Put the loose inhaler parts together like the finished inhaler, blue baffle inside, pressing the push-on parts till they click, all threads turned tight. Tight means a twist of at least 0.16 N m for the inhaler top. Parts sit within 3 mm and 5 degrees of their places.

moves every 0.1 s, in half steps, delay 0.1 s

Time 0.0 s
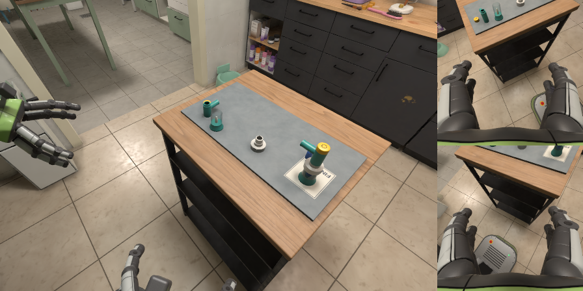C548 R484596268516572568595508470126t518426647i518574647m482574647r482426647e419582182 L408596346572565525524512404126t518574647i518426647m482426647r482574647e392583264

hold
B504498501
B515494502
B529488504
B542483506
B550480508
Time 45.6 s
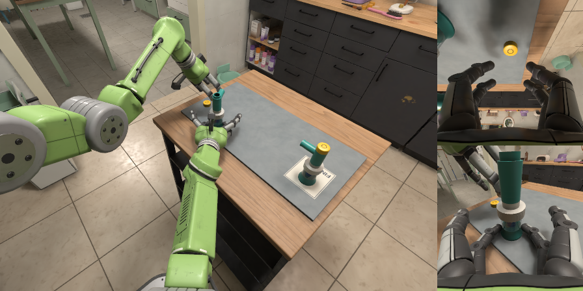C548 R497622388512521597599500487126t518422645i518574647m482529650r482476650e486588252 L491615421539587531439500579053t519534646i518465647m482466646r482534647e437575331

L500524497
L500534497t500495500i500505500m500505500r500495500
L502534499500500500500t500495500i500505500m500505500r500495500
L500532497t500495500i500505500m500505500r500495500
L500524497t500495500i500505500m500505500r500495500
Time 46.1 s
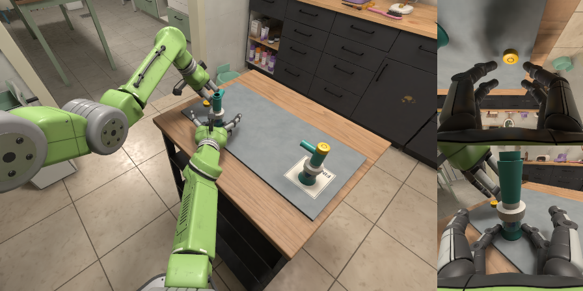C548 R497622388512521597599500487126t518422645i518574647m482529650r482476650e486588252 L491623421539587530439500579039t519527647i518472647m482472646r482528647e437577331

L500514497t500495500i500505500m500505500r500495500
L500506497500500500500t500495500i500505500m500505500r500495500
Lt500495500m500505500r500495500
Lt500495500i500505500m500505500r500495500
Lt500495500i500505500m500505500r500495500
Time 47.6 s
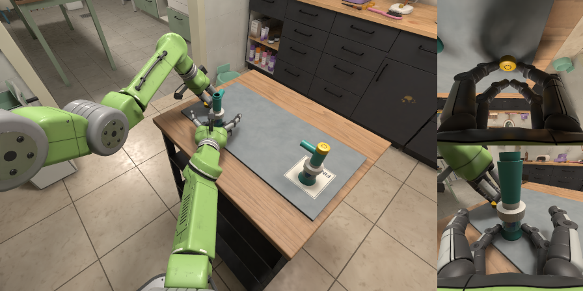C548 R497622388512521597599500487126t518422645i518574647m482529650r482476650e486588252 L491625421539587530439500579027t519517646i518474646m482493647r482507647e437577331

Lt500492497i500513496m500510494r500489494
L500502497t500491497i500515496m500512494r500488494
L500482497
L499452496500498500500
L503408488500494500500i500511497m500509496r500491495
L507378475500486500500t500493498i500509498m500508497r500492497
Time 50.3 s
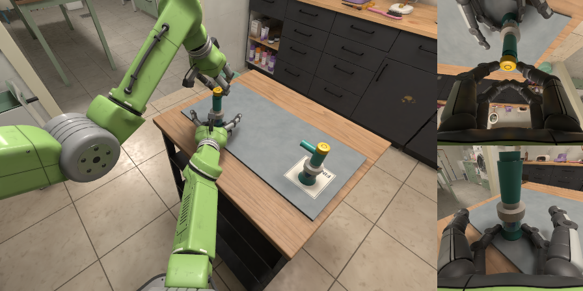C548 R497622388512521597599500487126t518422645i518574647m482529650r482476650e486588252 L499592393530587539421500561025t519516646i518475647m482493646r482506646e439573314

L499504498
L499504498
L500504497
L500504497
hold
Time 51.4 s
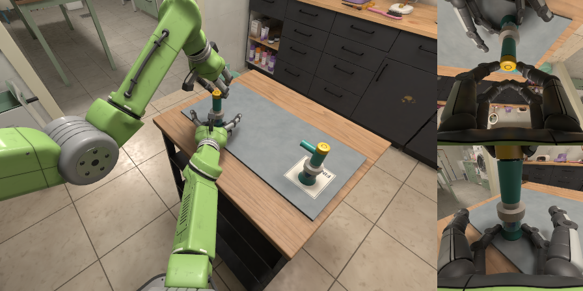C548 R497622388512521597599500487126t518422645i518574647m482529650r482476650e486588252 L499595393530587539421500561023t519516646i518477646m482494645r482505645e438574314

L498510497
L499514496t500479490i500532486m500528482r500472482
L500516497t500475487i500537482m500532478r500468477
L499516498t500472484i500541478m500536473r500464472
Lt500469482i500544475m500540469r500460468
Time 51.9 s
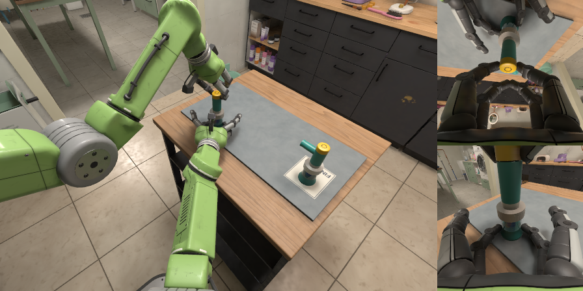C548 R497622388512521597599500487126t518422645i518574647m482529650r482476650e486588252 L499596393530587540421500561021t518514645i518477645m482495645r482504645e438575313

Lt501466479i500548470m500543463r500457463
L500506497t501465478i500550468m500544461r500456461
L499502496
L499496496
L500490497
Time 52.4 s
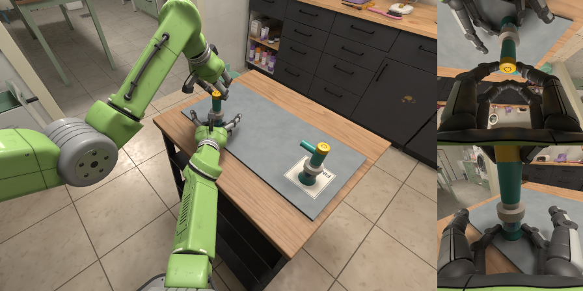C548 R497622388512521597599500487126t518422645i518574647m482529650r482476650e486588252 L499596393530587539421500561021t519514645i518477645m482495645r482504645e438574313

L500488497t499467480i500548471m500542465r500458464
Lt499473485i500541478m500536473r500464473
Lt500470482i500544474m500539469r500461468
Lt500467479i500548470m500542464r500457463
Lt500465477i500550467m500544461r500456460
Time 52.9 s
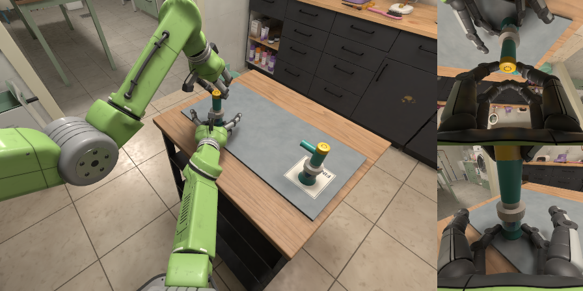C548 R497621388512521597599500487126t518422645i518574647m482529650r482476650e486588252 L499595393530587539421500561021t519514645i518477645m482495645r482504645e438574313

Lt500465478
Rm500497500r500503500 Lt500473485i500541478m500536473r500464473
Rm500499500r500501500 L499500498t500490496i500515495m500514493r500486493
Rm500501500r500499500 L499504498t500501500i500500501m500500501r500500501
Rt500499500 L499504496t500501500i500499500m500499500r500501500
Rm500502499r500498499 L499502496t500501499i500499499m500499499r500501499
Rm500503499r500497499 Lt500501500i500499500m500499499r500501499
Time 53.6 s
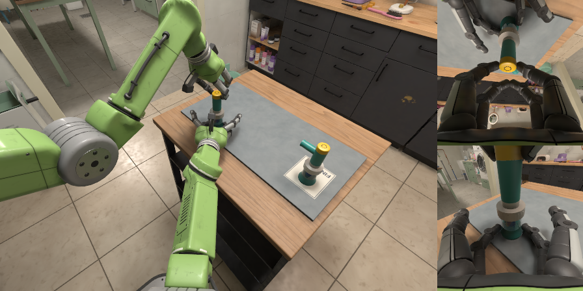C548 R497622388512521597599500487126t518421645i518574647m482530650r482475650e486588252 L499596393530587539421500561026t519517646i518475646m482493646r482507646e438574313

Rt500502501m500505499r500495499 Lt500505500i500495500m500493500r500506500
Rt500504501m500506498r500493498 Lt500514501i500488501m500481501r500519501
Rt500504501m500508498r500491498 Lt500518501i500484500m500476501r500525501
Rm500511498r500488498 Lt500517501i500484501m500477501r500524501
R499496496t500502501m500514499r500486499 L500494497t500509500i500491500m500485500
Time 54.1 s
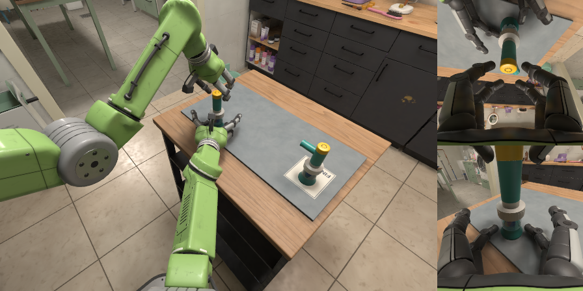C548 R497622388512521597599500487126t518425646i518574647m482538648r482466648e486588252 L499596393530587539421500561055t519533646i518462646m482474646r482527647e438574313

R499492481t500503500i500499500m500516499r500484499 L500476497t500503500i500497500m500492500r500508500
R496486461t500504500i500497500m500517499r500483499 L498454494i500502500
R493476433497502500500t500504500i500496500r500484500 L487430480i500503500
R491464417496502501500t500504500i500496500r500490500 L475418463i500504500
R494456428493500500500t500504500i500496500m500502500e498510450 L457434442i500505500e482490476
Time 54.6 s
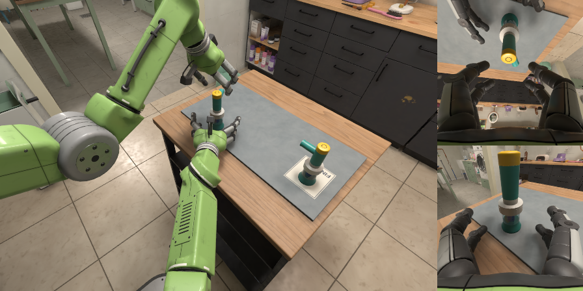C548 R496619378513523596599500486125t518430647i518570647m482559647r482442647e485591239 L498585391530587540421500561064t519538647i518458647m482463646r482538647e438570313

R498456450493500500500t500504500i500496500e500508453 L446462428
R499472466496500501500t500504500i500496500e499508468 L448492434
R499490476t500504500i500496500e501506477 L459512448i500501500
Rt500504500i500496500e500500490 L476520468
R501500494t500503500i500496500 L489522486
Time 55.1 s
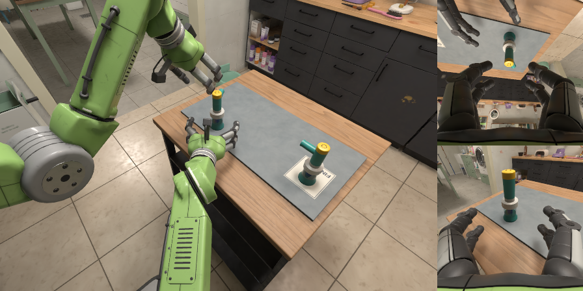C548 R495612367513527595599500487111t518437647i518564647m482561647r482440647e485593230 L486579376530586540421500561060t519538647i518462647m482463646r482538647e429573302

R500500497i500498499 L498514494
Ri500499499
hold
hold
hold
L499498498
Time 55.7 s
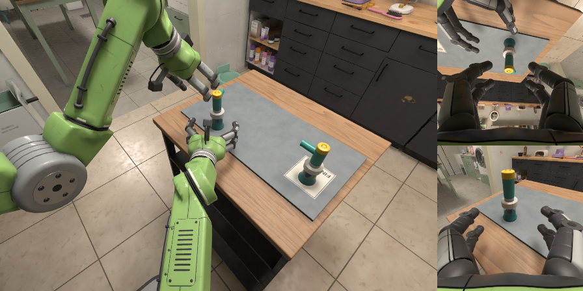C548 R495612367513527595599500487106t518439647i518561646m482561647r482440647e485593230 L485582375530587539421500561060t519538647i518462647m482463646r482538647e429573301

hold
hold
L499500498
hold
L499498498
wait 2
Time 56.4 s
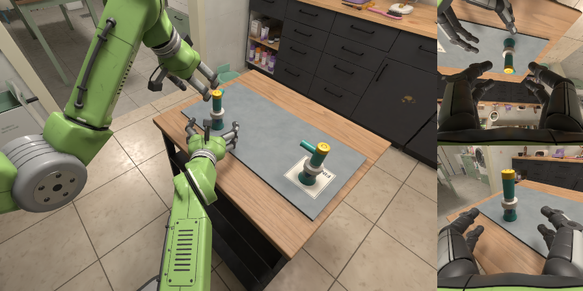C548 R495612367513527595599500487106t518439647i518561646m482561647r482440647e485593230 L485582375530587539421500561060t519538647i518462647m482463646r482538647e429573302

hold
hold
hold
hold
hold
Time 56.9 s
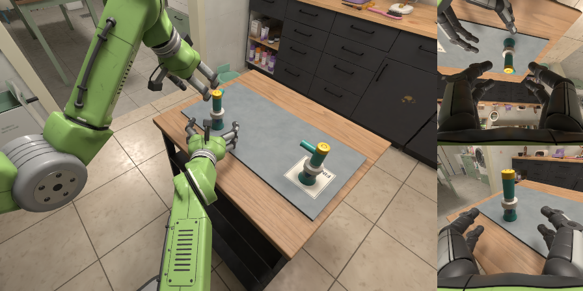C548 R495612367513527595599500487106t518439647i518561646m482561647r482440647e485593230 L485582375530587539421500561060t519538647i518462647m482463646r482538647e429573302

done
